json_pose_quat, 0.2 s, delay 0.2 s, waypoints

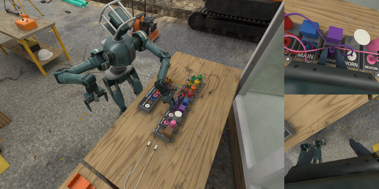R 399 -442 235, 0 0 -100, 0 -100 0, 110. L 662 12 71, 61 19 -77, 28 -96 -2, 24. Base. Camera 1065 -608 988, -53 42 -74, 65 75 -4
{"right": {"position": [0.399, -0.442, 0.235], "rotation": [0.000, -1.000, 0.000, 0.000], "gripper": 0.110}, "left": {"position": [0.662, 0.012, 0.071], "rotation": [0.056, -0.932, -0.131, -0.334], "gripper": 0.024}, "base": [0.000, 0.000, 0.000]}

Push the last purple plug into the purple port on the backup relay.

{"left": {"position": [0.656, 0.011, 0.086], "rotation": [0.053, -0.932, -0.133, -0.333], "gripper": 0.025}}
